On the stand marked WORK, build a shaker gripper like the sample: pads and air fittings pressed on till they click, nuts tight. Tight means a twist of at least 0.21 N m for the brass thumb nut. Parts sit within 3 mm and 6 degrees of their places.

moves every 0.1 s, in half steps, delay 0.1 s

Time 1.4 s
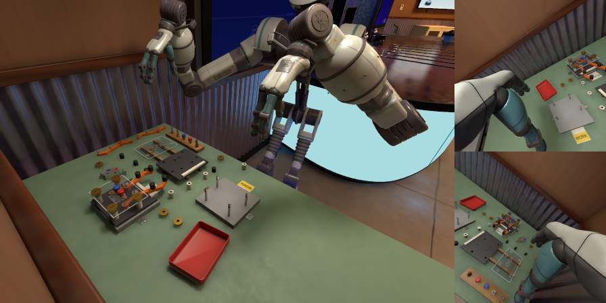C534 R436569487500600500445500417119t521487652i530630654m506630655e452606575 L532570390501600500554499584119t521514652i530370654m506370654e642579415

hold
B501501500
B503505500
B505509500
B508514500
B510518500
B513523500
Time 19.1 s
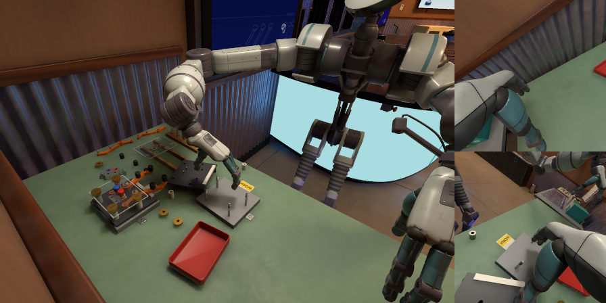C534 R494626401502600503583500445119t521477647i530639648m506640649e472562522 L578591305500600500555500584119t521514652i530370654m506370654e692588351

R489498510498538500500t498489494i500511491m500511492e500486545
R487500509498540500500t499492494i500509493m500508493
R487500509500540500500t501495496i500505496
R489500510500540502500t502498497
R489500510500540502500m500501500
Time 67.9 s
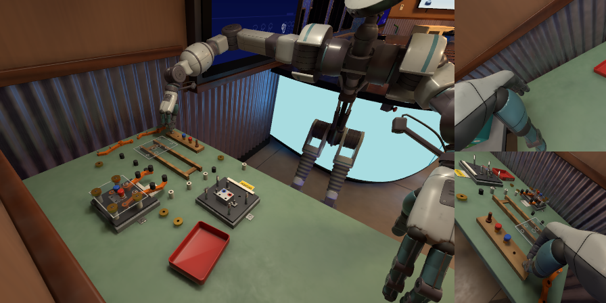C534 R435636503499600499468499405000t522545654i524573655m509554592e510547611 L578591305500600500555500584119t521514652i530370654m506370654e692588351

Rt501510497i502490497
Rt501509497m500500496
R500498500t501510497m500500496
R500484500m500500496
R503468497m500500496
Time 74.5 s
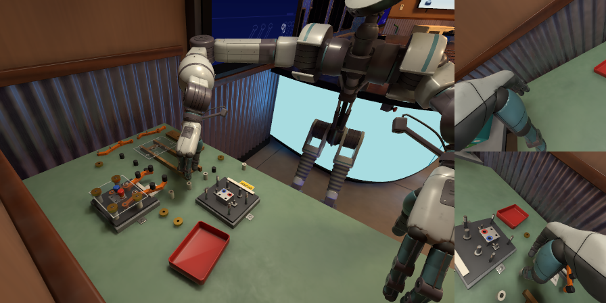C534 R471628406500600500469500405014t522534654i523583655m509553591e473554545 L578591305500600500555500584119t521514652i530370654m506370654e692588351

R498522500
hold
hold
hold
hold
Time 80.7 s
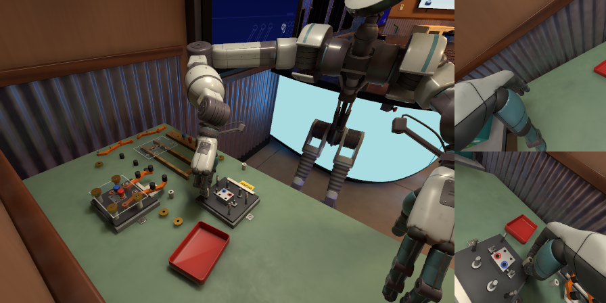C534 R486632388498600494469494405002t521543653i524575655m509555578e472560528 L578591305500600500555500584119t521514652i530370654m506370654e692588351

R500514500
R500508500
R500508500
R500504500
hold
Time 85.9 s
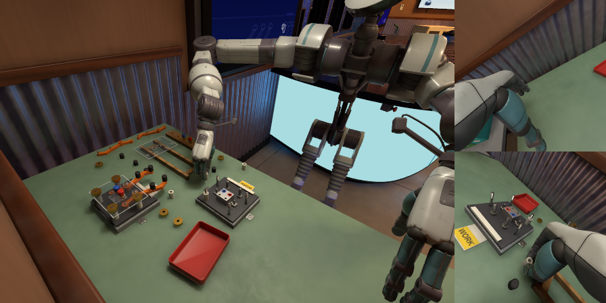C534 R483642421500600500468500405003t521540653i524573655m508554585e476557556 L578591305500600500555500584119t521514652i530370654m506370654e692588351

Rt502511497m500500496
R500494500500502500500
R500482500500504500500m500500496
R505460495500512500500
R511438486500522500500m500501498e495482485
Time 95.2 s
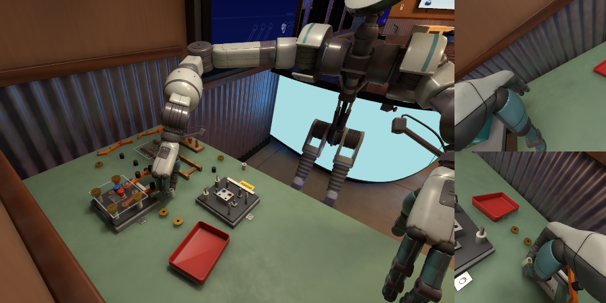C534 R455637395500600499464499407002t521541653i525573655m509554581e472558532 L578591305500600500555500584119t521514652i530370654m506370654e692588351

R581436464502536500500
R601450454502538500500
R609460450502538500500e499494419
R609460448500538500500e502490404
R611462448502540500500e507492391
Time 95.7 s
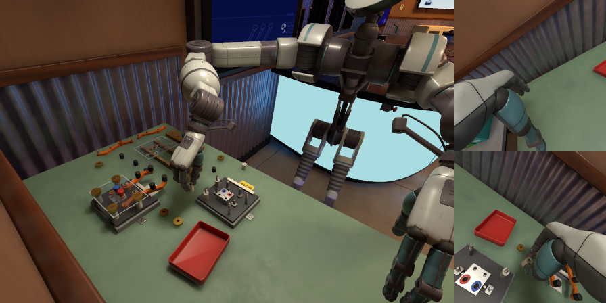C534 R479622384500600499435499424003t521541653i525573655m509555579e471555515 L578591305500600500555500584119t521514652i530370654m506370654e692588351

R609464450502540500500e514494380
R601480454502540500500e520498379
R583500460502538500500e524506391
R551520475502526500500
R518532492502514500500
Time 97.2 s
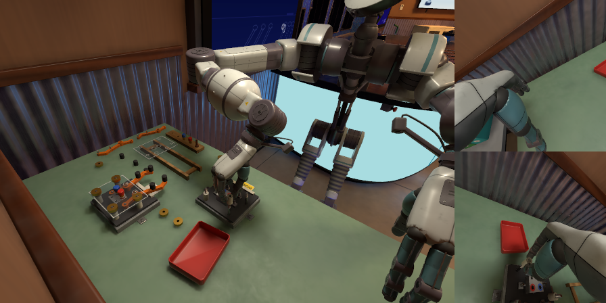C534 R505621372498600499411497455003t521541653i525573655m509555579e476558487 L578591305500600500555500584119t521514652i530370654m506370654e692588351

R500508500
R500508500
R500508500
R500506500
R500506500
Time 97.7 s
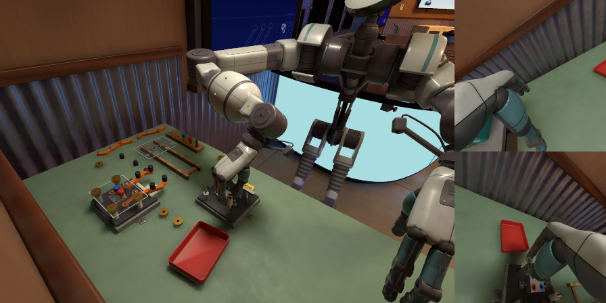C534 R505624372497600498411496455003t521541653i525573655m509555579e477559487 L578591305500600500555500584119t521514652i530370654m506370654e692588351

R500502500
hold
hold
R500510500
R500520500t503512497m500501499
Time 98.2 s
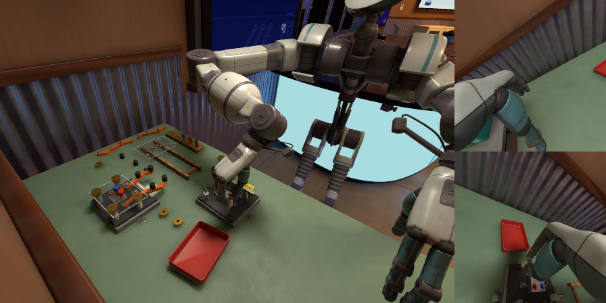C534 R505625372497600498411496455003t521541653i525573655m509555579e477559487 L578591305500600500555500584119t521514652i530370654m506370654e692588351

R500536500e503510497
R500542500
R500536500
R500526500
R500514500
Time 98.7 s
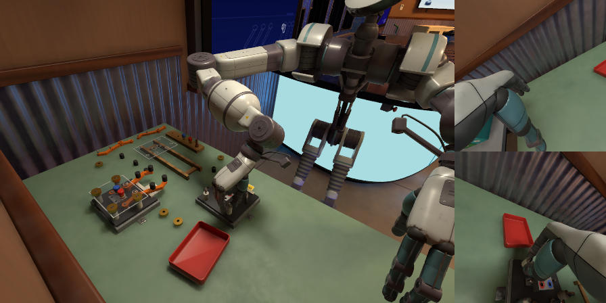C534 R505633373497600499411496455003t522540653i525572655m509556578e477563487 L578591305500600500555500584119t521514652i530370654m506370654e692588351

R500508500
R500504500
R500504500
hold
hold
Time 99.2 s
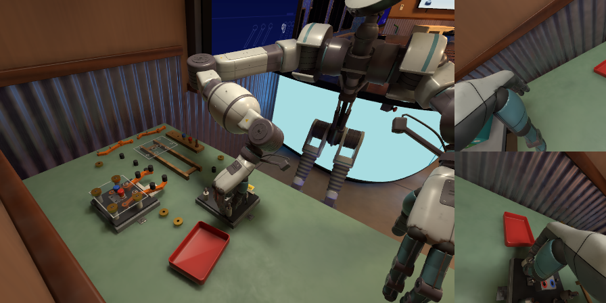C534 R505635373497600498411496455003t522540653i525572655m509556578e477564487 L578591305500600500555500584119t521514652i530370654m506370654e692588351

hold
Rt501506498i500494498
R500498500t499500500i500499500
Rt500499500i500501500
R500496500
R500484500t500499500i500501500
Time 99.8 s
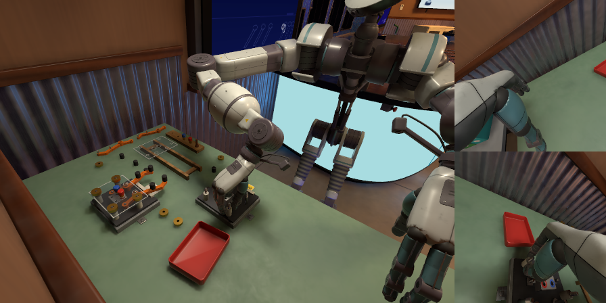C534 R505635373497600498411496455006t522539654i524574656m509556578e477564487 L578591305500600500555500584119t521514652i530370654m506370654e692588351

R502466500500498502500
R504448511500484500500t501495500i500505500m500500501e488466526
R508442527500468500500t500493499i499508499m500501504
R510460552500448498500t500495500i499507499m500499506
R517484574503434497500t499499500m500498509
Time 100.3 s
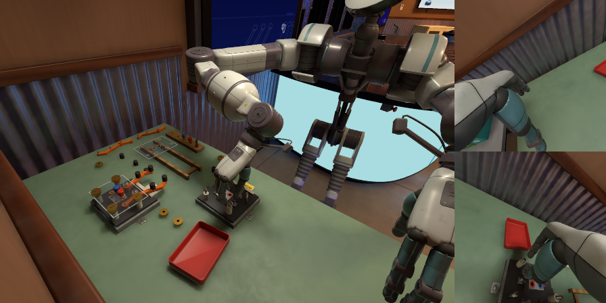C534 R507623378496600498423496436016t522532653i524582655m509556582e474557498 L578591305500600500555500584119t521514652i530370654m506370654e692588351

R521500595503428497500i499501500m500499505e480484643
R524504606501424496500e490482656
R529506612501424496500m500500503e500486656
R531508612501424496500m500500503e510488646
R530508608501428494500e516486633
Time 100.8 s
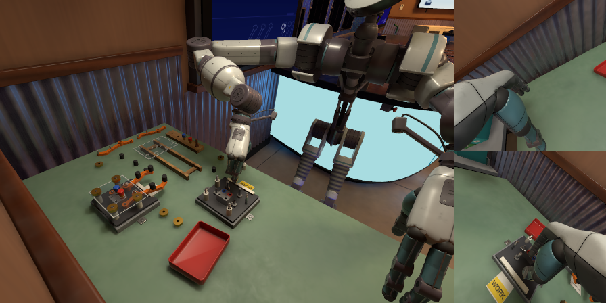C534 R514624406497600498482498402015t521533653i523583655m509555589e472553536 L578591305500600500555500584119t521514652i530370654m506370654e692588351

R525506603501432494500m500500503e522488616
R522508588503436497500e520492591
R516506570503438497500e515490559
R516512563503440497500
R516518563503444497500
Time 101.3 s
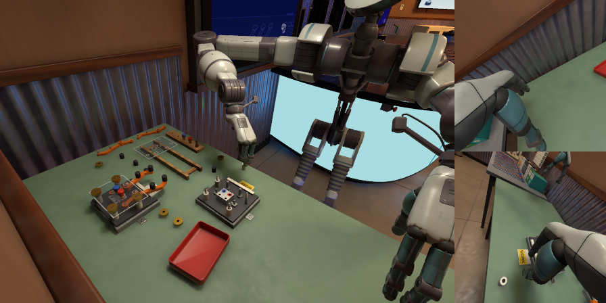C534 R520626428498600499540499409015t521533653i523583655m509555592e477551558 L578591306500600500555500584119t521514652i530370654m506370654e692589351

R516524561503450497500
R512534546503462497500
R505534524502474499500
R501522506
hold
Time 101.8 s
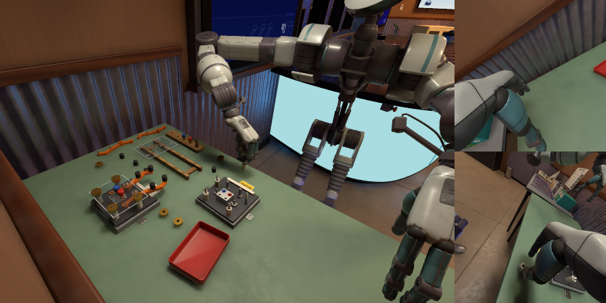C534 R523633438499600499566500425015t521533653i523583655m509555592e478553562 L578591305500600500555500584119t521514652i530370654m506370654e692588351

R500500500502500499500
hold
hold
hold
R498512500
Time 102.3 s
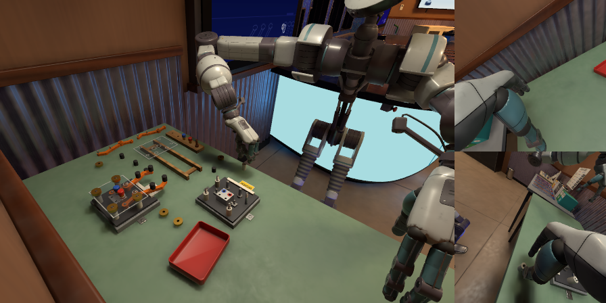C534 R523633438500600500566500425015t521533653i523583655m509555592e478553561 L578591305500600500555500584119t521514652i530370654m506370654e692588351

R500522500
R500534500
R500538500
R500532502
R500520500
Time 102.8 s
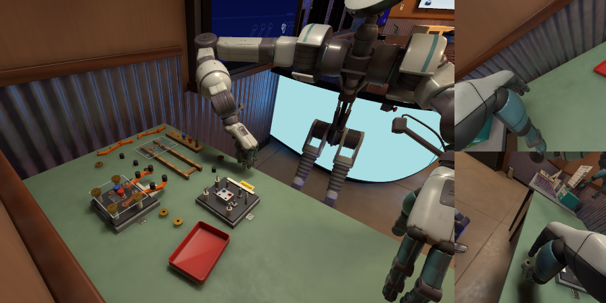C534 R522641438500600500566500425015t521533653i523583655m509555592e477555560 L578591305500600500555500584119t521514652i530370654m506370654e692588351

R500508500
hold
hold
Rt500504500i501497500
Rt500505500i501495500
Rt500505500
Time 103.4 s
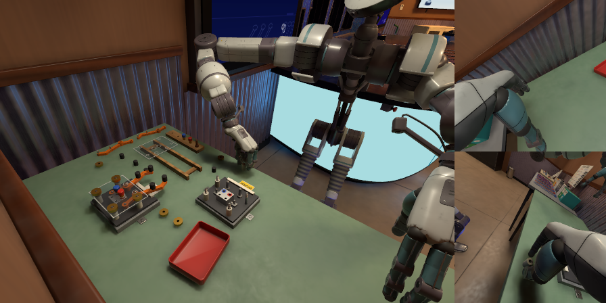C534 R522642438500600500566500425012t522535653i523581655m509555592e477555560 L578591305500600500555500584119t521514652i530370654m506370654e692588351

Rt500505500i500495500
Rt500504500i500495500
Rt499505500i500495500
Rt500502499i500498499
R500502500t501506498i501494498m500500498
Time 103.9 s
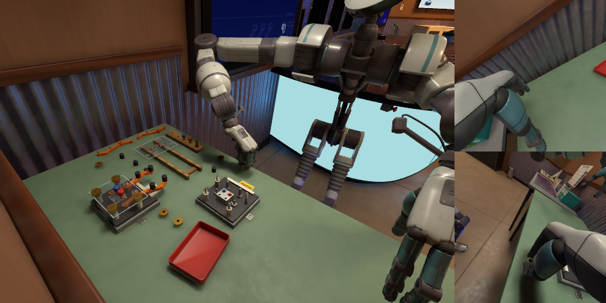C534 R522642438500600500566500425004t521540654i524576655m509555592e477555560 L578591305500600500555500584119t521514652i530370654m506370654e692588351

Rt502510497i502490497m500499496
Rt502511497i502489497
Rt501512497m500500496
Rm500500496
Rm500500496
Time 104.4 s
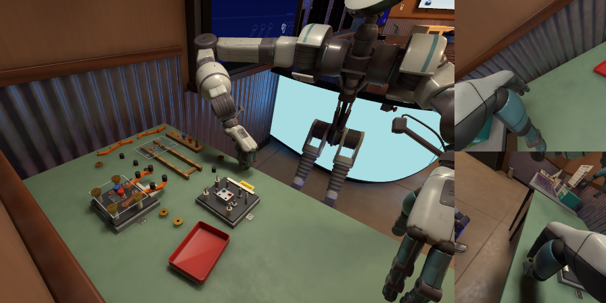C534 R522642438500600500566500425002t521542653i524574655m509554587e477555560 L578591305500600500555500584119t521514652i530370654m506370654e692588351

Rt502511497i501489497m500500496
hold
R500492500502502500500t503511497m500500496
R500476500502506500500
R500458484500516500500
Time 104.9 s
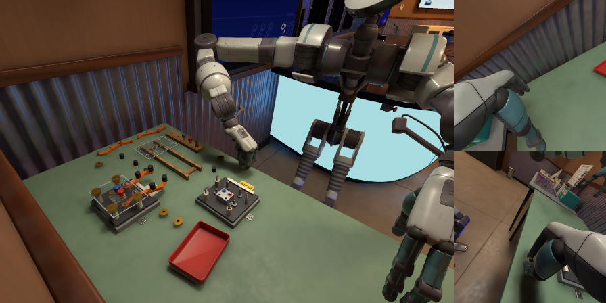C534 R522641438500600501565501424002t521542653i524574655m509554581e477555560 L578591305500600500555500584119t521514652i530370654m506370654e692588351

R498444454500532500500m500501498e494482484
R496440423500544500500
R495446398500552502500
R494456388500554502500
R493456383498552501500
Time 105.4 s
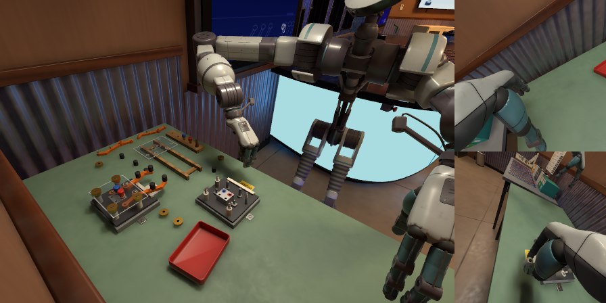C534 R522628423500600501539501408003t521542653i524574655m509555579e475552551 L578591306500600500555500584119t521514652i530370654m506370654e692588351

R495456384498552501500e483486391
R495458384498554501500
R495466390497554503500
R496486403497552503500
R498508432497542503500
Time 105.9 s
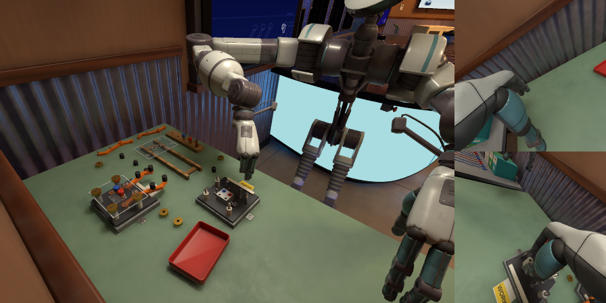C534 R520617392501600500490501400003t521542653i524574655m509555579e471549521 L578591305500600500555500584119t521514652i530370654m506370654e692588351

R497526469498526501500
R497528495500514502500
hold
hold
hold
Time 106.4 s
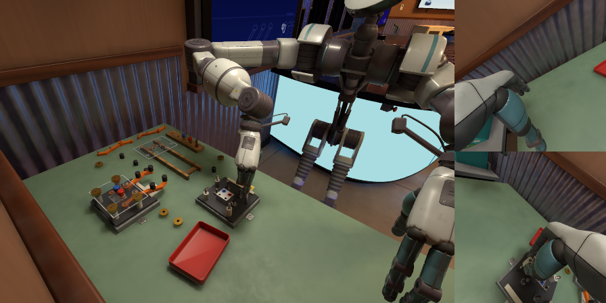C534 R520621383501600500468500405003t521542653i524574655m509555579e472553510 L578591306500600500555500584119t521514652i530370654m506370654e692588351

hold
R500502500
hold
hold
R501504502496500501500
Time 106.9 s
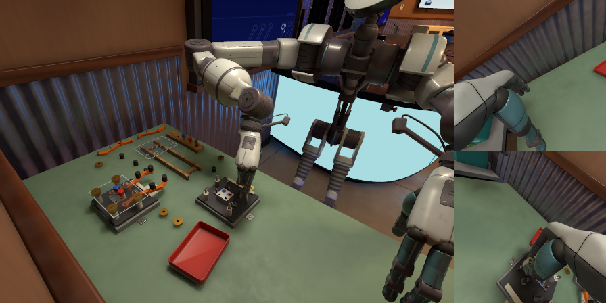C534 R520621383500600500468500405003t521542653i524574655m509555579e472553510 L578591305500600500555500584119t521514652i530370654m506370654e692588351

R501506504492500500500e501502513
R501508504t504511497
R500504500
R500508500
R500506498
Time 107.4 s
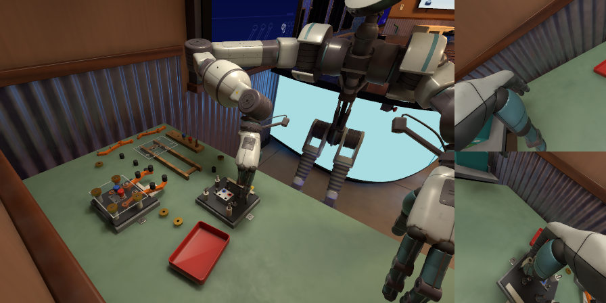C534 R520623384500600496468496405003t522542653i524574655m509555579e472554512 L578591305500600500555500584119t521514652i530370654m506370654e692588351

R500508500
R500508500
hold
hold
hold
R500510500
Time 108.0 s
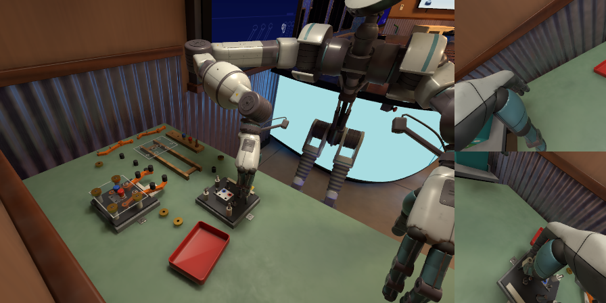C534 R520624384500600496468496405003t523542653i524574655m509555579e472554511 L578591305500600500555500584119t521514652i530370654m506370654e692588351

R500522500
R500536500
R500542500
R500536500
R500524500
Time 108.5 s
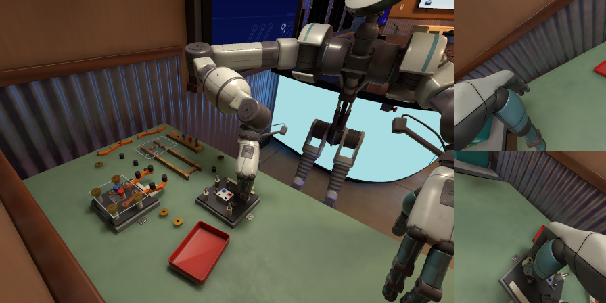C534 R520632384500600496468497405003t523542653i524574655m509555579e472559511 L578591305500600500555500584119t521514652i530370654m506370654e692588351

R500512500e500500498
R501508502
R500506500
R500506500
hold
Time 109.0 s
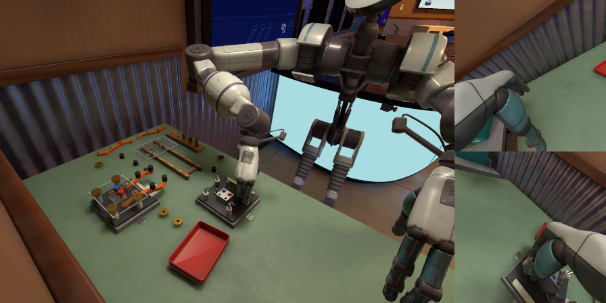C534 R520635384500600496468496405003t523542653i524574655m509555579e472559510 L578591305500600500555500584119t521514652i530370654m506370654e692588351

Rt501511497
hold
hold
R500500500t501506498i501494498
Rt501500500i500499500
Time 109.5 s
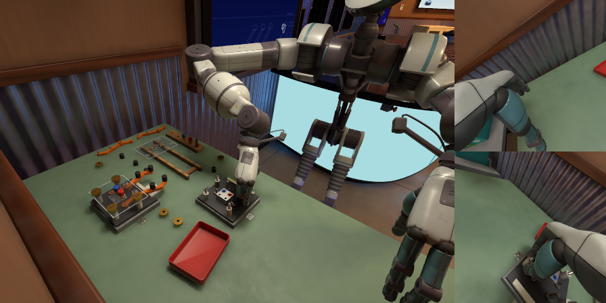C534 R520635384500600496468496405003t522542653i524575655m509555579e472559510 L578591305500600500555500584119t521514652i530370654m506370654e692588351

R500498500t501499500i500501500
R500496500
R500484500t500499500i500501500
R498466501t500499500i500501500
R488448505500504500500t500495500i499505500m500500501
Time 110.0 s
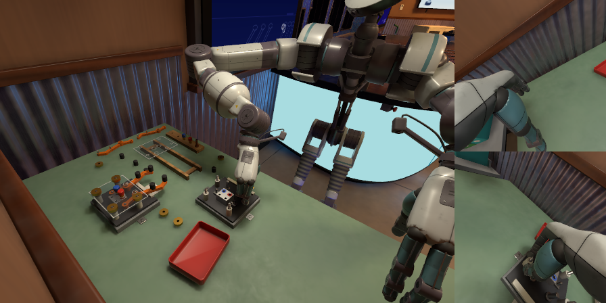C534 R520633384500600496468496405006t522539653i524577655m509555579e472558511 L578591305500600500555500584119t521514652i530370654m506370654e692588351

R474442514500508500500t499494500i499506500m500500502e496468524
R439456533500514500500m500499509e496472552
R404476549502520500500m500499506e496482577
R387494560502520499500m500497506e500492588
R383498561502518499500m500499505e504492587
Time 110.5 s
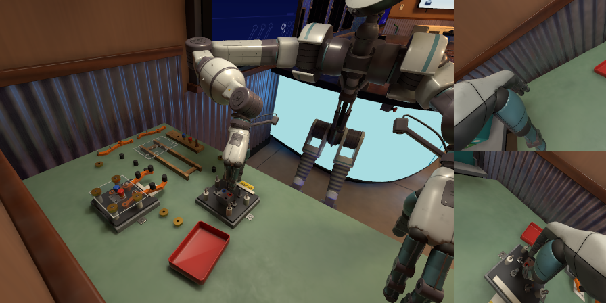C534 R505622392500600496457497410014t522534653i523583655m509554586e471553527 L578591305500600500555500584119t521514652i530370654m506370654e692588351

R385500561502518500500m500499504e507494584
R390500558500518500500e509492574
R390502558500518500500m500501502
R387500560502518500500
R385500561502518500500
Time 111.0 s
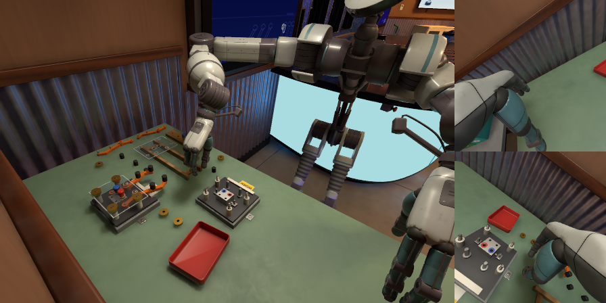C534 R474622408500600497443497418014t522533653i523583655m509553591e474551547 L578591305500600500555500584119t521514652i530370654m506370654e692588351

R385502559502518500500m499501502
R388500558500518500500e512494544
R388500558500518500500e512494538
R387498560501518502500e511494533
R387502560501518502500
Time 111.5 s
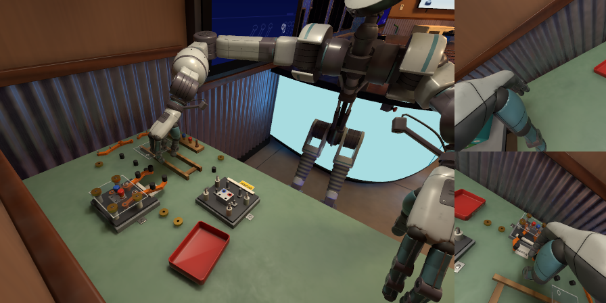C534 R443622425500600498430499429015t522533653i523583655m508554593e477550559 L578591305500600500555500584119t521514652i530370654m506370654e692588351

R387500560500518500500
R387500560500516500500
R385500559501516502500
R388500558501518502500
R396504556502522500500e497496493
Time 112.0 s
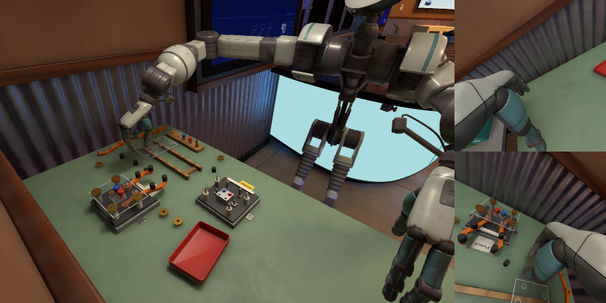C534 R412622441500600499420499441015t522533653i523583655m508554593e478551563 L578591305500600500555500584119t521514652i530370654m506370654e692588351

R406512550500522500500e496496491
R421530539500518502500
R439550531501512502500
R465548516501508502500
R486542507
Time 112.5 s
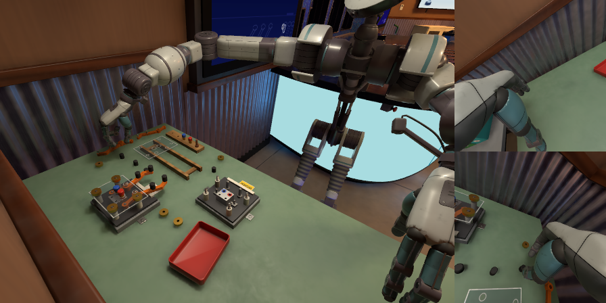C534 R390629453501600499411500454015t522533653i523583655m508554593e477552559 L578591305500600500555500584119t521514652i530370654m506370654e692588351

R500526500500502502500
R502508499
hold
hold
hold
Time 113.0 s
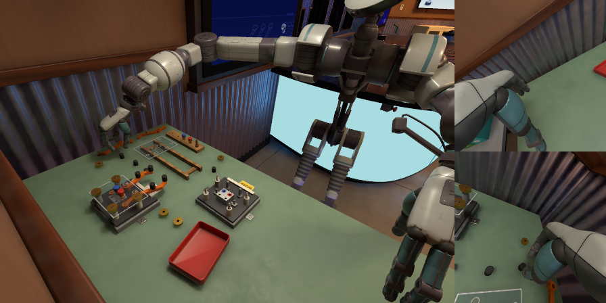C534 R390634453500600499411500455015t522533653i523583655m508554593e477553558 L578591305500600500555500584119t521514652i530370654m506370654e692588351

R500510500
R500522500502500500500
R500534500
R500538500500502502500
R500532500
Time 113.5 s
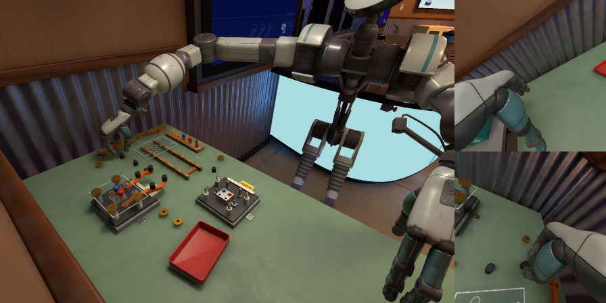C534 R390639453500600500411500455015t522533653i523583655m508554593e476554557 L578591305500600500555500584119t521514652i530370654m506370654e692588351

R500520500
R500508500
hold
hold
Rt500502500i501496500
Rt500505500i501493500
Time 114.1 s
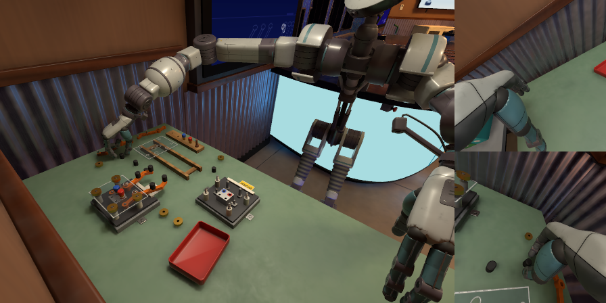C534 R390643453499600499410499456014t522534653i523582655m508554593e476555556 L578591305500600500555500584119t521514652i530370654m506370654e692588351

Rt500505500i501493500
Rt500505500i501493500
Rt500504500i501493500
Rt500505500i501493500
Rt500506498i501492497m500500498
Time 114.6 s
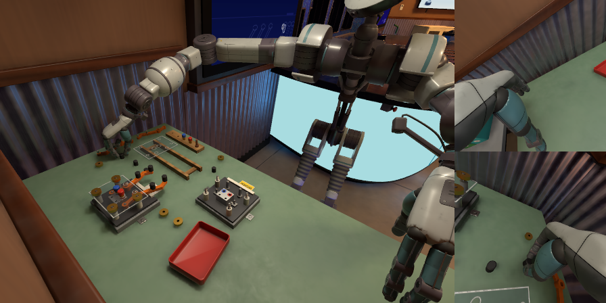C534 R390643453499600499410499456005t522539654i524574656m508554593e476555556 L578591305500600500555500584119t521514652i530370654m506370654e692588351

Rt501514495i502486494m501499496
Rt502520493i503480492
Ri503482493m500500496
Rt503520494i503481493m500500496
Rm500500496
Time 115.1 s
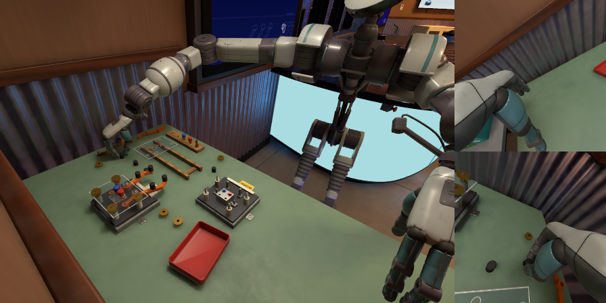C534 R390643453499600499410499456002t521540653i524572655m509554587e476555556 L578591305500600500555500584119t521514652i530370654m506370654e692588351

Rt502514496i502486495m500500496
R500498500t502509498i501492498m500500496
R500486500m500500496
R495472505m500500496
R468460523m500501497
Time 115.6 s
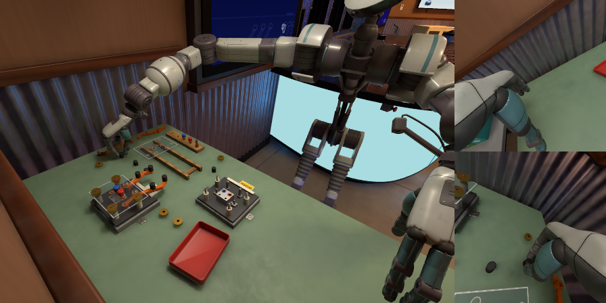C534 R389640453499600499410499456003t521540653i524573655m509554581e476555557 L578591305500600500555500584119t521514652i530370654m506370654e692588351

R438458545e500488502
R421462555m500502498e497490495
R424472554t501511497i502488496m500501499e496496491
R450498536t501513496i502486495e498502491
R478516513t502515496i503485495
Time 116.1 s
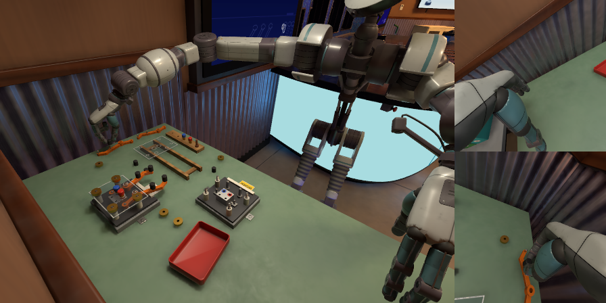C534 R372632466500600499410499456004t521540653i524572655m509556579e476553556 L578591305500600500555500584119t521514652i530370654m506370654e692588351

R496518501t503517495i503483494
R500508500t502515496i502486496
Rt502509497i501492497
hold
Rt502509498
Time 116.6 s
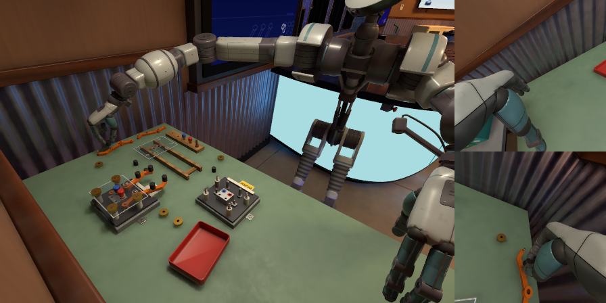C534 R372635466499600500410499456004t521540653i524572655m509556579e476554556 L578591305500600500555500584119t521514652i530370654m506370654e692588351

hold
hold
R500502500502500499500
R500506502503500497500
R500508500501500496500
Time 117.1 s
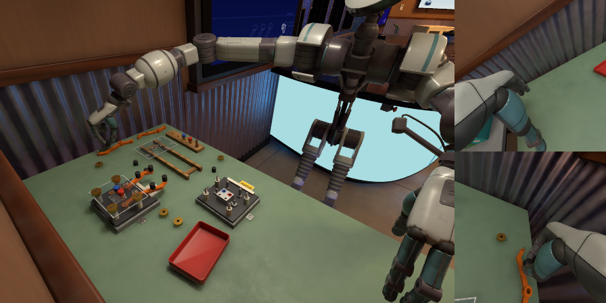C534 R372635466500600500410500456004t522540653i524573655m509556579e476554555 L578591305500600500555500584119t521514652i530370654m506370654e692588351

R500508500
R500506500
R500506502
R502506500
R502508500
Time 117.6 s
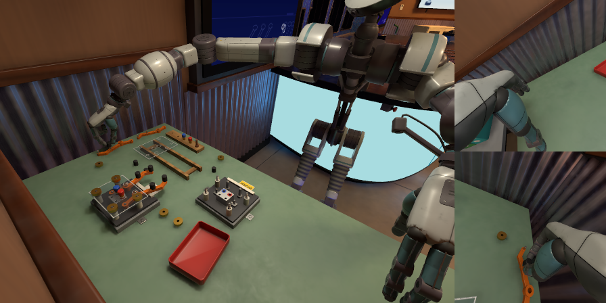C534 R372637466501600500410501456004t522540653i524572655m509556579e476554554 L578591305500600500555500584119t521514652i530370654m506370654e692588351

R500512500
R498514500
R498512500
R500510500
R500508500
